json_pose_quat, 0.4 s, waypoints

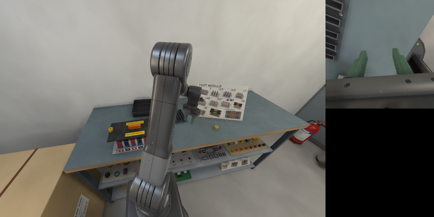R 429 -307 141, 0 1 -100, -89 -46 -1, 48. Base. Head -11 38. Camera -84 -18 684, 77 -15 -62, -19 -98 0
{"arm": {"position": [0.429, -0.307, 0.141], "rotation": [0.005, -0.854, 0.520, 0.001], "gripper": 0.048}, "base": [0.000, 0.000, 0.000], "head": [-0.192, 0.662]}

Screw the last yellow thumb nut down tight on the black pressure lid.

{"arm": {"position": [0.429, -0.446, 0.103], "rotation": [0.001, -0.906, 0.423, 0.001]}}
